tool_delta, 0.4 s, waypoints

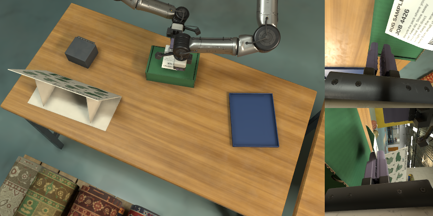R 39 1316 875, -20 10 -98, -2 -100 -10, 0. L 67 1295 757, 0 100 0, 19 0 98, 9. Base. Camera 1449, -1 92 39, 100 1 0

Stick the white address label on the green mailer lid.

R508500501501501499499 L501500500500500500501 B500500500
